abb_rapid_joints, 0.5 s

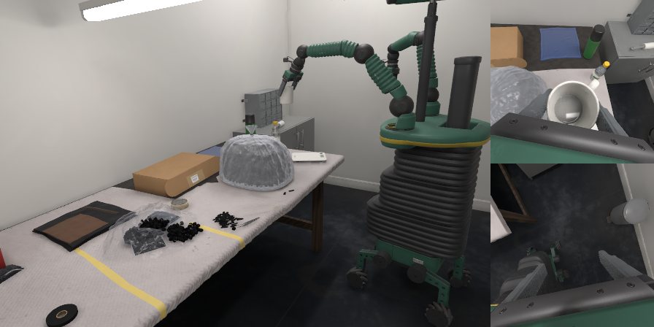R joints 28 8 -11 96 2 76 -40, 367 -441 1142, 0 0 -100, 0 -100 0, 110. L joints 20 30 8 62 8 59 -24, 678 313 1199, 52 -6 -85, -12 -99 -1, 79. Torso joints 643. Base. Camera -503 1820 1424, 68 -66 -32, -71 -70 -6
T_ROB_R: MoveAbsJ [28.5,8.2,-11.2,95.7,1.7,76.2,-40.0], vmax, fine, tool0;
T_ROB_R: g_MoveTo 110.0;
T_ROB_L: MoveAbsJ [20.3,30.0,8.0,61.6,8.1,58.7,-23.7], vmax, fine, tool0;
T_ROB_L: g_MoveTo 79.3;
Set_torso [643.1];
Set_base [0.0,0.0,0.0];

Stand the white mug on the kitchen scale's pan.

T_ROB_R: MoveAbsJ [28.3,8.0,-11.1,95.9,1.6,76.2,-39.7], vmax, fine, tool0;
T_ROB_L: MoveAbsJ [20.6,30.0,8.0,61.5,8.3,58.8,-24.0], vmax, fine, tool0;
T_ROB_L: g_MoveTo 63.4;
Set_base [-12.6,-59.8,-0.9];
